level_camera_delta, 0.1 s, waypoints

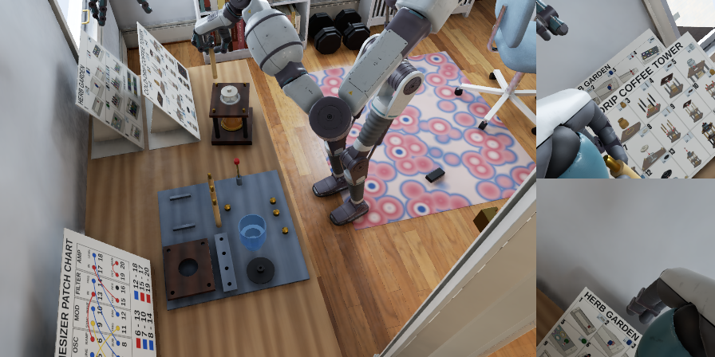R -441 700 1151, 0 100 0, -91 0 -41, 119, tips 21 -14 152, 30 130 154, 6 130 155. L -196 856 1165, -7 100 -1, 100 7 3, 3, tips 24 -41 133, 27 -73 135, 9 -55 79. Base. Camera 1162, 0 80 60, 100 1 0

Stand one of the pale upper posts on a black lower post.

R500500499500500500500t500500500i500500500m500500500 L500506510500500500497t502485494i503515491m500500500
